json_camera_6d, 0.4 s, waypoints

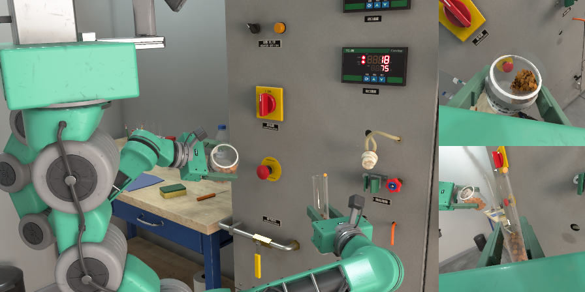R 222 141 1049, -24 -34 91, 97 -11 22, 31. L 27 42 1194, 85 13 52, 16 87 -47, 79. Base. Camera 649, -4 -97 -25
{"right": {"position": [0.222, 0.141, 1.049], "rotation": [-0.027, -0.935, -0.355, 0.970, -0.110, 0.217], "gripper": 0.031}, "left": {"position": [0.027, 0.042, 1.194], "rotation": [0.510, -0.480, -0.714, 0.157, 0.868, -0.472], "gripper": 0.079}, "base": [0.000, 0.000, 0.000]}

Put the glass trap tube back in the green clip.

{"right": {"position": [0.325, 0.123, 1.075], "rotation": [-0.178, -0.785, -0.594, 0.946, -0.302, 0.116], "gripper": 0.000}, "left": {"position": [0.021, 0.066, 1.215], "rotation": [0.451, -0.791, -0.414, 0.288, 0.568, -0.771], "gripper": 0.073}, "base": [0.000, 0.000, 0.000]}
